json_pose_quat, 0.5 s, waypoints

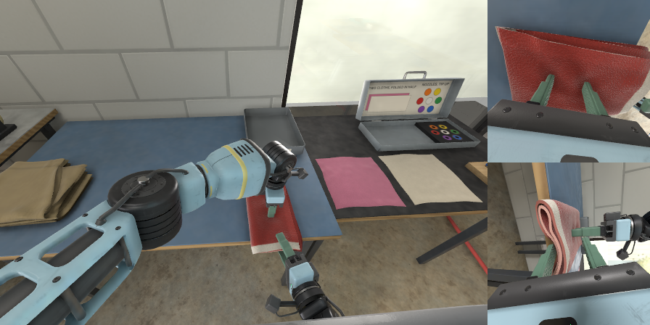R 380 -126 830, 95 21 -22, 19 12 97, 51. L 509 -116 828, -1 0 -100, -100 6 1, 53. Base. Head -4 45. Camera 160 -6 1380, 71 -5 -71, -7 -100 0
{"right": {"position": [0.380, -0.126, 0.830], "rotation": [0.410, 0.464, 0.627, 0.473], "gripper": 0.051}, "left": {"position": [0.509, -0.116, 0.828], "rotation": [0.003, 0.684, -0.729, -0.003], "gripper": 0.053}, "base": [0.000, 0.000, 0.000], "head": [-0.070, 0.785]}

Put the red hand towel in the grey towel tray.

{"right": {"position": [0.381, -0.126, 0.830]}, "left": {"position": [0.526, -0.109, 0.826], "rotation": [0.001, 0.684, -0.729, 0.000]}}
